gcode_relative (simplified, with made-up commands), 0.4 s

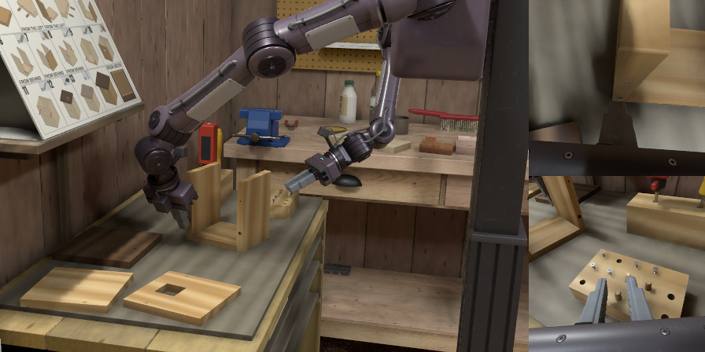R 396 -224 79, 75 47 -47, 54 -84 0, 22. L 579 96 61, -14 -48 -86, -96 28 0, 0. Base. Camera 19 1569 595, 24 -94 -26, -97 -25 2

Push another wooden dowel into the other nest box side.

T1 G91 G1 X0.1 Y0.3 Z-7.5 A-0.4 B0.3 C0.0 S0.1
